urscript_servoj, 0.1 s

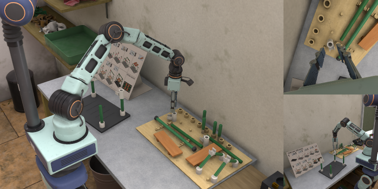R joints -23 51 -36 84 33 57 25, 601 -2 953, -1 0 -100, -73 -68 1, 44. Torso joints 425. Base. Camera -367 -1116 2012, 47 68 -56, 82 -57 -1
servoj([-0.3946, 0.8916, -0.6271, 1.4591, 0.5728, 0.9931, 0.4412])
rq_move(174)
set_torso([0.425])
set_base([0.000, 0.000, 0.0000])

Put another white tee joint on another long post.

servoj([-0.3754, 0.9190, -0.6097, 1.4501, 0.5832, 0.9620, 0.4181])
